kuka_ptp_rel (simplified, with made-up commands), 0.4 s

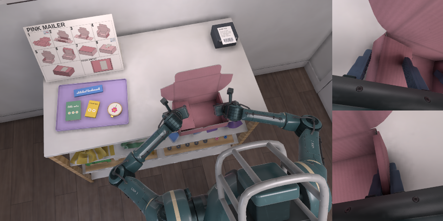R joints 60 36 -76 107 33 -80 70, 527 -123 826, 57 0 -82, 0 -100 1, 9. L joints 48 35 -56 111 37 -76 66, 528 95 872, 58 -25 -78, 0 -95 30, 60. Torso joints 344. Base. Camera 24 242 2032, 40 -7 -91, -22 -98 -2

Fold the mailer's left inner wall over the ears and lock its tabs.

R: GRIP(8.9)
L: PTP_REL {A1 3.02, A2 -3.50, A3 -6.79, A4 -3.21, A5 -6.84, A6 -8.90, A7 -2.57}
